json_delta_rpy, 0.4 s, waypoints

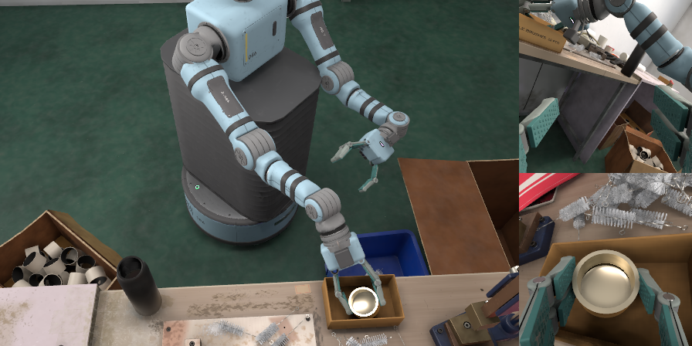R 721 -367 45, 77 -25 -59, -53 -77 -36, 62. L 499 -99 42, 0 -100 0, -87 0 50, 95. Camera 782 -798 1022, -38 44 -81, 74 67 1

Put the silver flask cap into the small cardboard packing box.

{"right": {"position": {"x": 0.2, "y": -0.1, "z": -0.3}, "grip": 0.61}, "left": {"position": {"x": 0.1, "y": 0.0, "z": -0.3}, "rotation": {"roll": 0.1, "pitch": 0.1, "yaw": 0.0}}}
